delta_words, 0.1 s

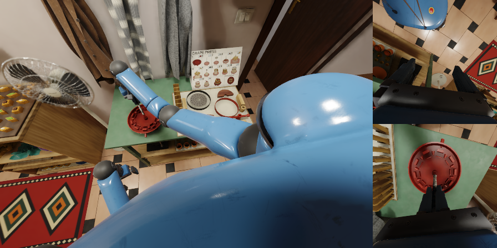R -300 589 487, 0 100 0, -86 0 -52, 11. L -330 753 84, 0 100 0, -88 0 -47, 94. Base. Head -28 61. Camera 826, 0 87 49, 100 0 0

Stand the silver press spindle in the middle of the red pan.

R near 1 cw 27 close 11 L right 0 B500500500
